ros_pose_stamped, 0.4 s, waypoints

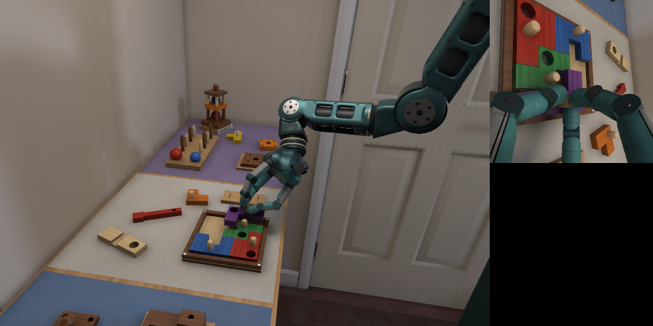R 308 346 63, -2 82 -57, 87 30 40, 7, tips 0 -14 152, 7 4 150, -12 7 152. Base. Camera -198 695 477, 74 -49 -45, -54 -84 4
pose: {position: {x: 0.3080, y: 0.3462, z: 0.0626}, orientation: {x: -0.439, y: -0.769, z: -0.398, w: 0.241}}
gripper: {position: 0.0073}
thumb: {thumb_x: 0.0000, thumb_y: -0.0139, thumb_z: 0.1517}
index: {index_x: 0.0069, index_y: 0.0040, index_z: 0.1496}
middle: {middle_x: -0.0122, middle_y: 0.0070, middle_z: 0.1515}
base: {forward: 0.0000, left: 0.0000, turn_left: 0.000}

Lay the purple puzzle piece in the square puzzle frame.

pose: {position: {x: 0.3090, y: 0.3478, z: 0.0546}, orientation: {x: -0.431, y: -0.771, z: -0.401, w: 0.244}}
gripper: {position: 0.0000}
thumb: {thumb_x: -0.0010, thumb_y: -0.0069, thumb_z: 0.1486}
index: {index_x: 0.0062, index_y: 0.0022, index_z: 0.1491}
middle: {middle_x: -0.0054, middle_y: -0.0009, middle_z: 0.1471}
base: {forward: 0.0000, left: 0.0000, turn_left: -0.001}
